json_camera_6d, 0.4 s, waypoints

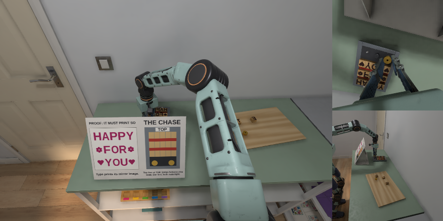R -93 65 930, 1 71 70, -87 35 -35, 26. Base. Camera 1567, 0 -71 -71
{"arm": {"position": [-0.093, 0.065, 0.930], "rotation": [0.497, 0.608, -0.619, -0.868, 0.353, -0.350], "gripper": 0.026}, "base": [0.000, 0.000, 0.000]}

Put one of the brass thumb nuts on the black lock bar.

{"arm": {"position": [-0.094, 0.070, 0.935], "rotation": [0.497, 0.608, -0.619, -0.868, 0.351, -0.352], "gripper": 0.018}, "base": [0.000, 0.000, 0.000]}
